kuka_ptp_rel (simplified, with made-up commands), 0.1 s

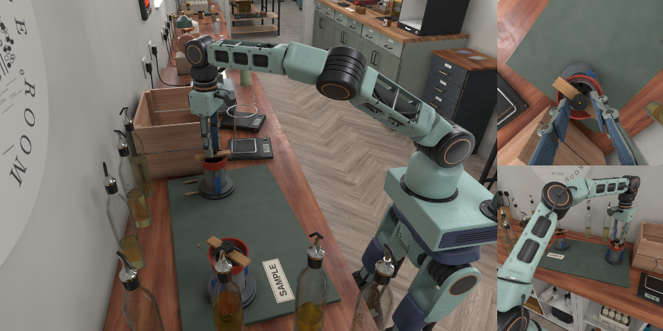R joints -5 53 -55 54 41 89 -9, 624 -195 172, 0 0 -100, 47 88 0, 38. Torso joints 444. Base. Camera 629 699 691, -10 -83 -56, -99 15 -3

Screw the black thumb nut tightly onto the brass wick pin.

PTP_REL {A1 0.00, A2 0.01, A3 -0.02, A4 -0.01, A5 0.02, A6 0.01, A7 0.20}
GRIP(0.0)
